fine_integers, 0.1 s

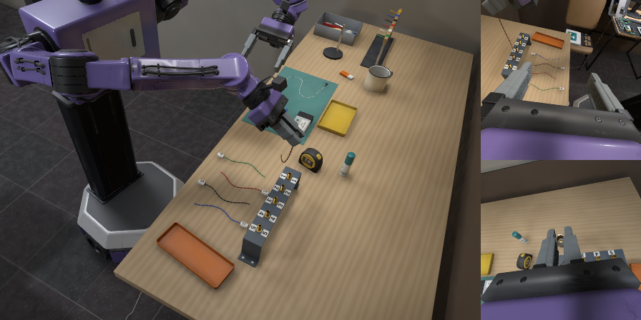R 736 40 292, 80 18 -57, 23 -97 0, 15. L 504 208 320, 15 -87 -46, -98 -18 2, 94. Camera 992 -562 903, -38 55 -74, 78 62 6
73551,3980,29178,-26783,-3087,-13995,1476,50409,20788,32007,17165,-14225,10232,9400

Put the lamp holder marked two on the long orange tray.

72987,2536,28967,-26853,-3096,-13880,22,50399,20769,32017,17166,-14226,10231,9400
